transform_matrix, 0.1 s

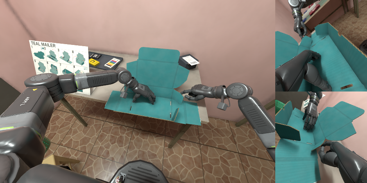R 530 -183 845, 9 17 -98, 47 86 19, 0, tips 33 78 95, 28 110 121, 6 40 64, -10 38 58, -22 38 55. L 474 84 817, 2 0 -100, -14 99 0, 96, tips 15 12 123, 21 -106 124, 4 -106 125, -12 -107 121, -28 -103 103. Base. Head 14 46. Camera 97 16 1355, 63 17 -76, 24 -97 -2
right matrix: -0.876 0.474 0.092 0.530 0.483 0.859 0.169 -0.183 0.001 0.192 -0.981 0.845; gripper: 0.000; thumb: 0.033 0.078 0.095; index: 0.028 0.110 0.121; middle: 0.006 0.040 0.064; ring: -0.010 0.038 0.058; little: -0.022 0.038 0.055
left matrix: -0.989 -0.143 0.023 0.474 -0.143 0.990 0.001 0.084 -0.023 -0.002 -1.000 0.817; gripper: 0.096; thumb: 0.015 0.012 0.123; index: 0.021 -0.106 0.124; middle: 0.004 -0.106 0.125; ring: -0.012 -0.107 0.121; little: -0.028 -0.103 0.103
base: 0.000 0.000 0.000
head: 0.245 0.801

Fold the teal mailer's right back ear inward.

right matrix: -0.789 0.611 0.060 0.501 0.614 0.785 0.082 -0.151 0.004 0.102 -0.995 0.853; thumb: 0.033 0.078 0.096; index: 0.029 0.110 0.121; ring: -0.010 0.037 0.059
left matrix: -0.990 -0.143 -0.007 0.470 -0.144 0.987 0.070 0.093 -0.003 0.071 -0.997 0.799; gripper: 0.089; thumb: 0.015 0.013 0.123; middle: 0.005 -0.081 0.128; little: -0.028 -0.104 0.102
head: 0.243 0.798
